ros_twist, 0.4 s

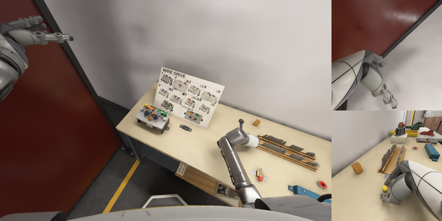R 487 -538 16, 51 -27 -82, -47 -88 -1, 14, tips 15 28 134, 17 70 136, 7 47 80, -11 44 71. L 551 291 635, 83 -56 -10, -56 -82 -7, 104, tips 9 10 133, 25 -112 135, 6 -113 135, -11 -113 131. Base. Camera 129 -3 781, 62 -3 -78, -5 -100 0

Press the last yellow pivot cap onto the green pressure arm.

right_twist: {linear: {x: 0.000, y: 0.000, z: 0.000}, angular: {x: 0.00, y: 0.00, z: 0.00}}
right_gripper: {position: 0.004}
right_thumb: {thumb_x: 0.002, thumb_y: 0.011, thumb_z: 0.000}
right_index: {index_x: 0.003, index_y: -0.018, index_z: 0.000}
right_middle: {middle_x: 0.000, middle_y: 0.000, middle_z: 0.000}
right_ring: {ring_x: 0.000, ring_y: 0.000, ring_z: 0.000}
left_twist: {linear: {x: 0.000, y: 0.001, z: 0.000}, angular: {x: 0.00, y: 0.00, z: 0.00}}
left_gripper: {position: 0.104}
left_thumb: {thumb_x: 0.000, thumb_y: 0.000, thumb_z: 0.000}
left_index: {index_x: 0.000, index_y: 0.000, index_z: 0.000}
left_middle: {middle_x: 0.000, middle_y: 0.000, middle_z: 0.000}
left_ring: {ring_x: 0.000, ring_y: 0.000, ring_z: 0.000}
cmd_vel: {linear: {x: 0.000, y: 0.000}, angular: {z: 0.000}}
